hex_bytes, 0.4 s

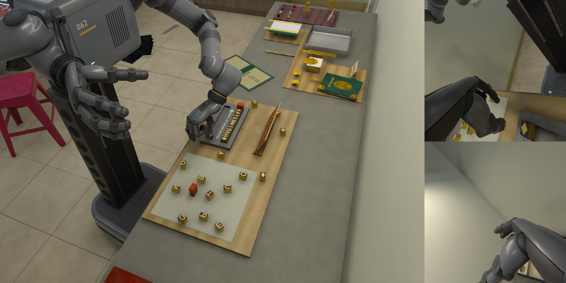R -149 327 421, 99 12 -11, -11 -4 -99, 96, tips 17 -13 122, 29 106 123, 6 107 125, -18 107 121. L -76 773 753, 1 97 -25, 89 10 45, 19, tips 17 -22 123, 26 -70 124, 6 -44 75, -13 -40 67. Camera 849, -3 73 69, 100 5 0

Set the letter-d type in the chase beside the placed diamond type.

80080080080080080000080080080080080080080080080080080080078B7248316F49734E0CD7800800800800800800800800800800800800
